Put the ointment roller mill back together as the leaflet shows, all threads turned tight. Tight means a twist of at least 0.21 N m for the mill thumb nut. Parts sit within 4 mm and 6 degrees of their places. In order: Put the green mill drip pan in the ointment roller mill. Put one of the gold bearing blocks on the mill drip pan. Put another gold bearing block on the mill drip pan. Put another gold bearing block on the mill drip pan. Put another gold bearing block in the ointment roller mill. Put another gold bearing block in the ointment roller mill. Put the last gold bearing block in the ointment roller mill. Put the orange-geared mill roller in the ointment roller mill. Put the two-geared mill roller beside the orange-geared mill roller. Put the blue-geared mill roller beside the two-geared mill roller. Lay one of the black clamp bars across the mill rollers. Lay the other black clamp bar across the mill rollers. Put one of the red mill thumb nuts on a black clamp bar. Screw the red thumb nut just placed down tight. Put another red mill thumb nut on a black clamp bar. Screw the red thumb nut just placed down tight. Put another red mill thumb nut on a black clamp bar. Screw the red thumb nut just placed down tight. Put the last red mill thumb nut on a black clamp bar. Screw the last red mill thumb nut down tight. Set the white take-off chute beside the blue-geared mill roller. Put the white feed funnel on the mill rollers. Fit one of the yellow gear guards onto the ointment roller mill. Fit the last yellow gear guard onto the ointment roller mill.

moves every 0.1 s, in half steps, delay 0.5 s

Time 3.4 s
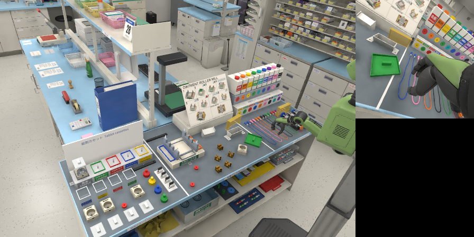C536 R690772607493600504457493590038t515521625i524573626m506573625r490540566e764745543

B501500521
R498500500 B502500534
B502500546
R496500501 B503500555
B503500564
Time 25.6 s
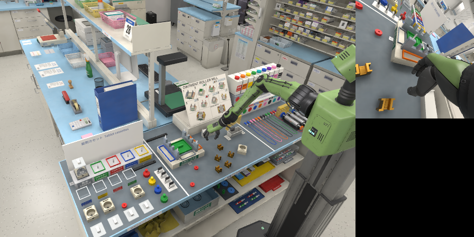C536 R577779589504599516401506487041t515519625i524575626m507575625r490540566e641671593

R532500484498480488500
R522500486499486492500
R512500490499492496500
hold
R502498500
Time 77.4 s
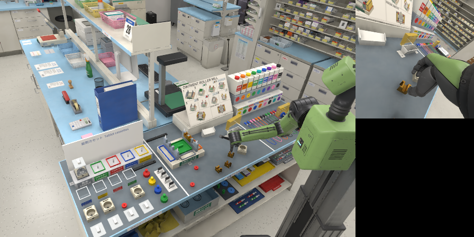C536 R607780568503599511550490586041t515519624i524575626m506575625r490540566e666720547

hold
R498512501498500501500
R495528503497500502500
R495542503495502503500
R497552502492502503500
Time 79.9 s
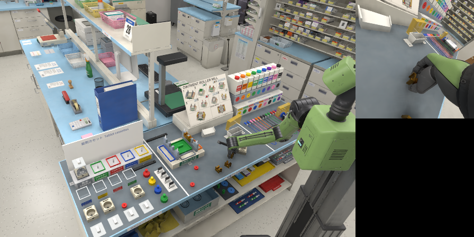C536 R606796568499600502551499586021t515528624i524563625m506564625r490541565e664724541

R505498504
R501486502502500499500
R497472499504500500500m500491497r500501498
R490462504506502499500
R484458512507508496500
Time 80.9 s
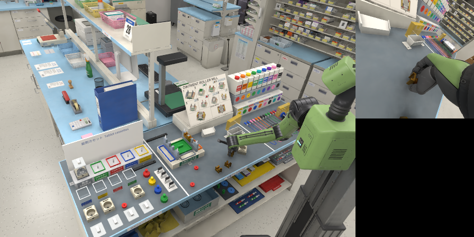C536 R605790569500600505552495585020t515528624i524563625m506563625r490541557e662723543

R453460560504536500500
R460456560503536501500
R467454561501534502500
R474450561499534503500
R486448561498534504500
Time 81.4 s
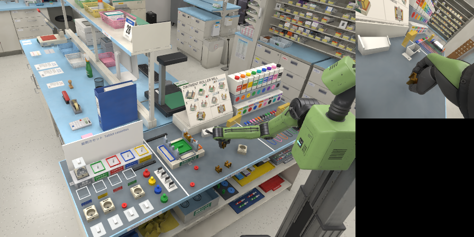C536 R590783582507599510572488568020t515528624i523563625m506563625r490543556e636721544

R498446558496534505500
R511446555494534506500
R519454545494530506500
R522466531495522503500
R517482515497512502500
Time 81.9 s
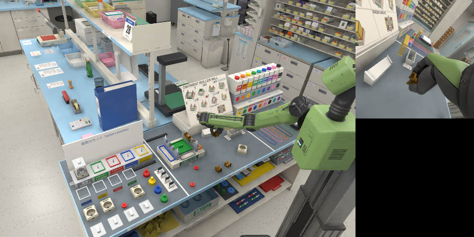C536 R581773597509599508589488544020t515528624i523563625m506563625r490543556e617710547

R508492505
hold
hold
hold
hold
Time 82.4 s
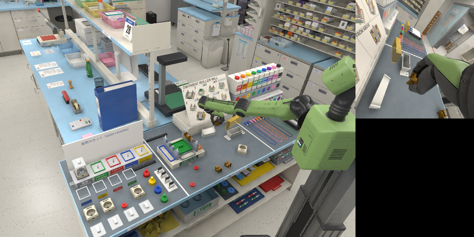C536 R583761610506600501598494518020t515528624i523563625m506563625r490543556e604690554

hold
hold
R499498498
hold
hold
hold
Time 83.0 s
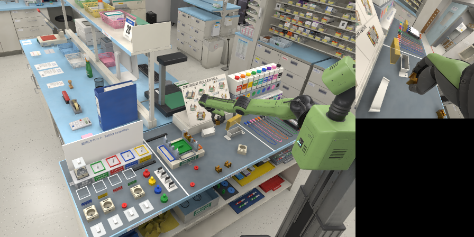C536 R584760610506600500599494516020t515528624i523563625m506563625r490543556e604689554

B502500504
B509500516
B519501534
R492500495 B528501552
R486500492 B535502565
B538503571
R497498495 B539503573
B536503566
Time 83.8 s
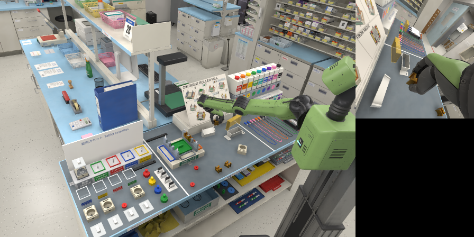C536 R579760608505600500598495518020t515528624i523563625m506563625r490543556e601689554

B532502557
B524502544
R505498505 B515501527
hold
R510496508
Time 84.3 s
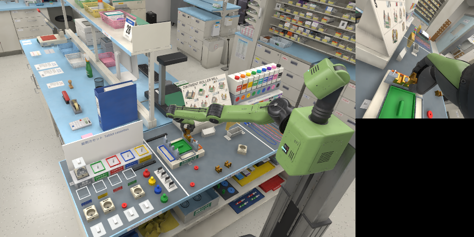C536 R526760579506600502591494540020t515528624i523563625m506563625r490543556e564689533

hold
hold
hold
hold
hold
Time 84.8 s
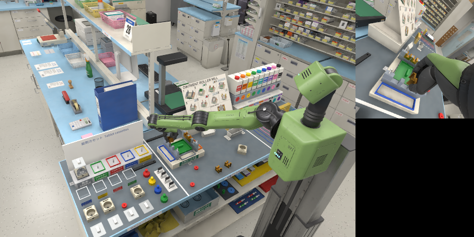C536 R505760561506600502586494551020t515528624i523563625m506563625r490543556e543689516

hold
hold
hold
hold
hold
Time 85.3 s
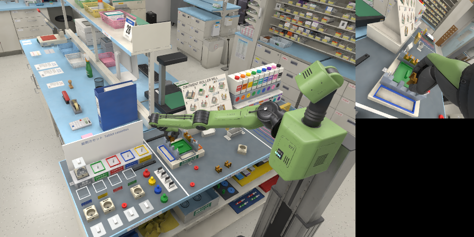C536 R505760562505600502586494550020t515528624i523563625m506563625r490543556e543689517

hold
R500512498503500504500
R498526498503500505500
R499532496503498505500
R502526498501498504500
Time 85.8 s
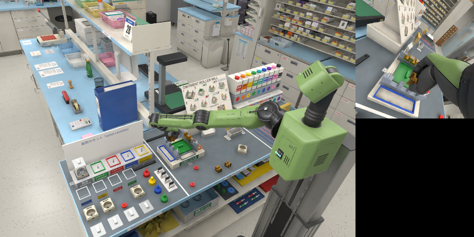C536 R505760562505600502586494550020t515528624i523563625m506563625r490543556e543689517

R502516500
R500504502500500502500
R500498500
hold
hold
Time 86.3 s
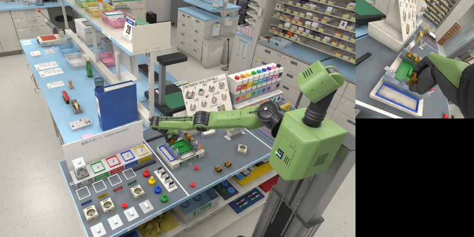C536 R505765561502600504586496551020t515528624i523563625m506563625r490543556e543690516

hold
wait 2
R500498500
hold
hold
R500498502
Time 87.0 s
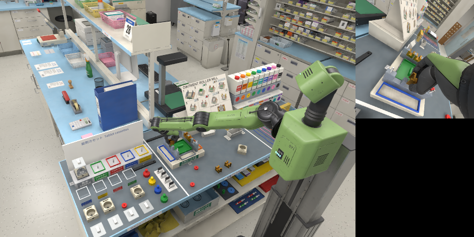C536 R505766562501600504586497551020t515528624i523563625m506563625r490543556e543690515

hold
R502498500
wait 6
R500500500
R500502500
R500504500e500506500
R500504500e500508500
R500504500e500508500
R500504500e500508500
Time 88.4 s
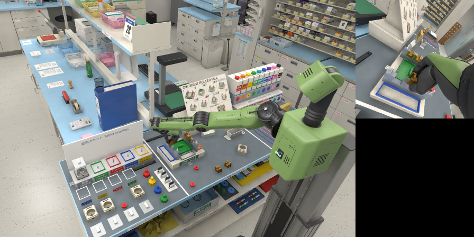C536 R505766562501600504586497551020t515528624i523563625m506563625r490543556e543690515

R502506500e500510500
R502508500e500510500
R500508498e500510500
R500508498e500512500
R500508500t502519494i499491497m499490495e500510500
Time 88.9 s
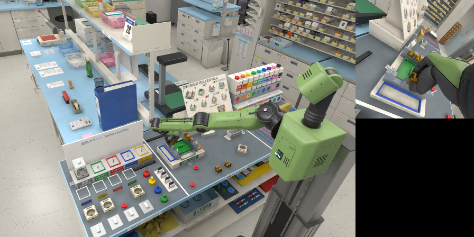C536 R505768562501600504586497551020t515528624i523563625m506563625r490543556e543692515

R500510500e500510500
R500510498e500512500
R500508498e500514500
R500508500e500512500
R500508500e500510500
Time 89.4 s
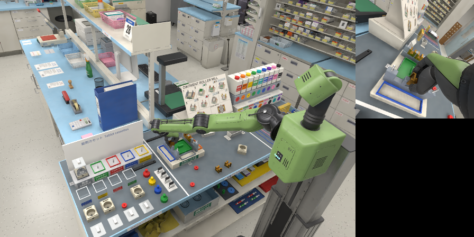C536 R505771562501600504586497551020t514528624i523563625m506563625r490543556e543694515

R500508498e500510500
R500508498e500510500
R500508500e500510500
R500506500e500508500
R500504500e500506500
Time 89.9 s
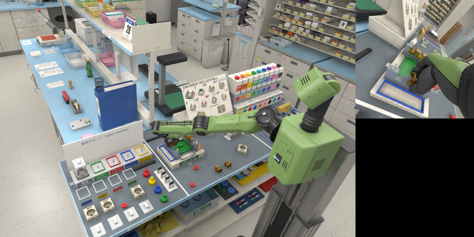C536 R505773562501600504586497551020t514528624i524562625m506563625r490543556e543697515

R500504498e500506500
R500504498e500506500
Re500504500
R500502500
hold
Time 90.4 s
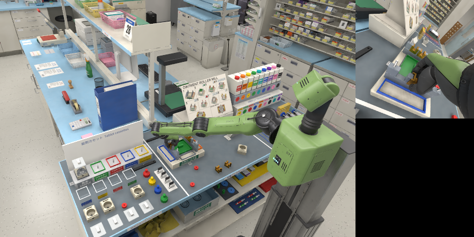C536 R505775562501600504586497551020t514528624i524562625m506563625r490543556e543699515

hold
hold
Rt502511497i499495498m500494498
Rt500501500i500499500m500499500
Rt500499500i500501500m500501500
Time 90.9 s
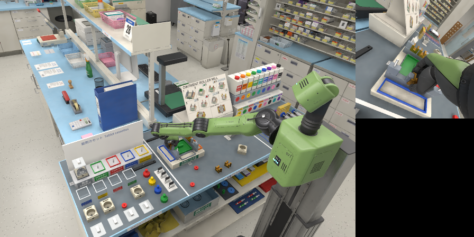C536 R505776562501600504586497551020t514528624i524562625m506563625r490543556e543700515

Rt500498500i500503500m500503500
Rt500497500i500504500m500504500
Rt500495500i500506500m500506500r500499502
Rt501497500r500499505
Rr500499505
Rr500499505
Ri500501500r500499505
Rr500499505
hold
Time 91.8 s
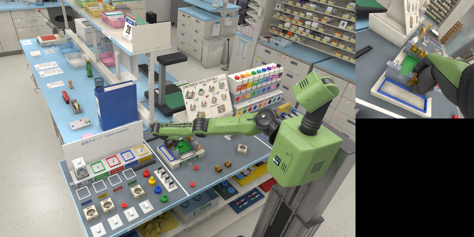C536 R505776562501600504586497551031t514523624i524568625m506569625r490542557e543700515

hold
R500496500
R500486500e500488500
R500468500e500470500
R502452498e500458500
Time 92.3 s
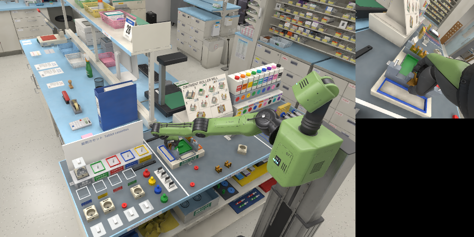C536 R505776562501600504586497551033t515522624i524571625m506571625r490541565e543700515

R502444498e500454502
R502446498e500454502
R502448500e500454502
R502456500e500454500
R502468500e500458498
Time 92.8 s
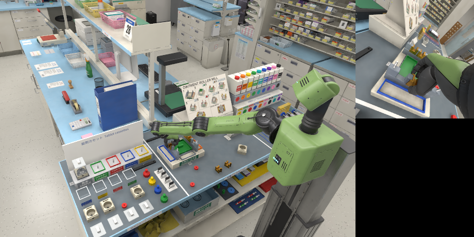C536 R505772562501600504586497551034t515522624i524571625m506571625r490541566e543694516

hold
hold
hold
hold
hold
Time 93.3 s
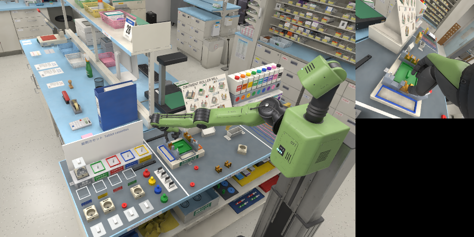C536 R505758562501600504586497551034t515522624i524571625m506571625r490541566e543682516

B499500499
B491500494
B476500484
B461501478
R514496509 B451500476
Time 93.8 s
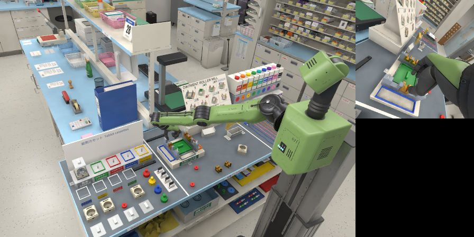C536 R505758562501600504586497551034t515522624i524571625m506571625r490541566e543682515

B448500474
B453500475
B465500480
R489502493 B481499491
hold
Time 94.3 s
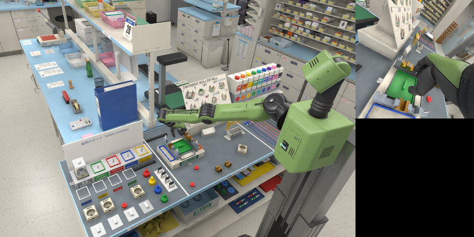C536 R523758575502600504589496545034t515522624i524571625m506571625r490541566e563682528

hold
hold
hold
hold
hold
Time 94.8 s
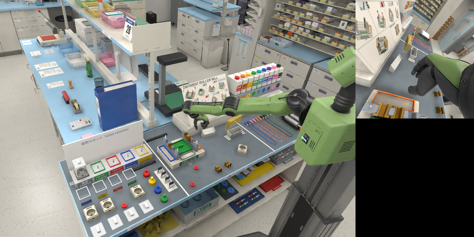C536 R553757591501600504592498538034t515523624i524571625m506571625r490541566e582681539

hold
hold
hold
hold
R514512493504500494500t500496500i500504500m500504500 B500500500
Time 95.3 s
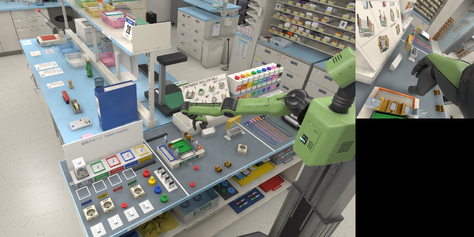C536 R551757590501600504592497539034t515523624i524571625m506571625r490541566e582682538

R530528483511498488500
R545546472519494483500
R561556462526492483500
R571562454526490489500
R573558449522486497500
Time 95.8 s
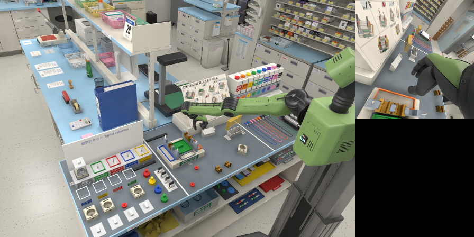C536 R551758590502600504592497538034t515522624i524571625m506571625r490541566e583683538

R573554441518482502500
R572548435511480507500
R569540430503480509500
R567532424498478511500
R563522419492478513500
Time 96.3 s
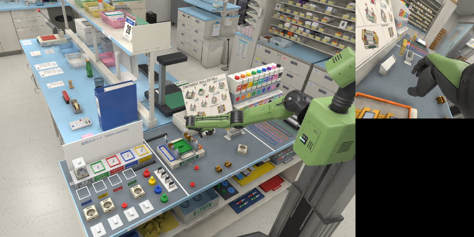C536 R564769583513597522589478541041t514519624i524575625m506575625r490541566e599702537

R561510419488480513500
R557502425487482511500
R549496434486486509500
R537494449489490506500
R525494464492494503500
